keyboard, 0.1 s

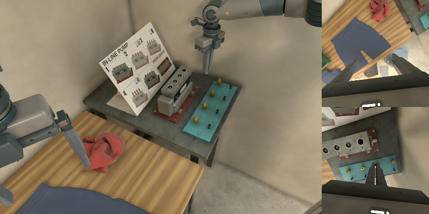R 182 583 792, 0 100 -1, 79 0 61, 5. L -227 358 171, 0 100 0, 87 0 50, 128. Base. Camera 752, -4 72 69, 100 5 0

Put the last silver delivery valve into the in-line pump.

R> a18 r4 w4 e1 x5
